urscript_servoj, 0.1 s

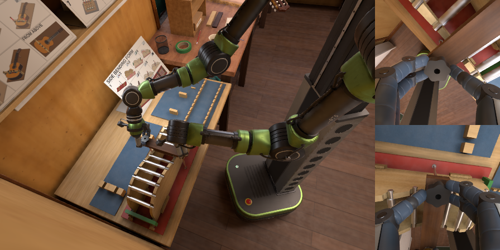R joints -11 34 55 33 -72 114, 673 -57 1018, -3 -6 -100, -31 -95 6, 27, tips 0 -24 145, 12 20 146, -12 22 147. L joints -17 10 91 31 -82 120, 521 34 1017, -1 6 -100, 21 -98 -7, 26, tips 0 23 144, 12 -20 146, -12 -20 145. Torso joints 841. Base. Camera 483 480 1846, -1 -56 -83, -98 17 -10
servoj([-0.1906, 0.5946, 0.9542, 0.5770, -1.2617, 1.9834]) # right
rq_move(200) # right
set_thumb([0.000, -0.024, 0.145]) # right
set_index([0.012, 0.020, 0.146]) # right
set_middle([-0.012, 0.022, 0.147]) # right
servoj([-0.3009, 0.1695, 1.5888, 0.5456, -1.4306, 2.0932]) # left
rq_move(202) # left
set_thumb([0.000, 0.023, 0.144]) # left
set_index([0.012, -0.020, 0.146]) # left
set_middle([-0.012, -0.020, 0.145]) # left
set_torso([0.841])
set_base([0.000, 0.000, 0.0000])

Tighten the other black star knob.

servoj([-0.2392, 0.4998, 1.1133, 0.2571, -1.0188, 2.6968]) # right
rq_move(230) # right
set_thumb([0.000, -0.011, 0.141]) # right
set_index([0.012, 0.011, 0.143]) # right
set_middle([-0.012, 0.012, 0.144]) # right
servoj([-0.2825, 0.2673, 1.4562, 0.6527, -1.7847, 1.5305]) # left
rq_move(231) # left
set_thumb([0.000, 0.005, 0.138]) # left
set_index([0.012, -0.006, 0.141]) # left
set_middle([-0.012, -0.007, 0.141]) # left
set_base([0.000, 0.000, -0.0003])
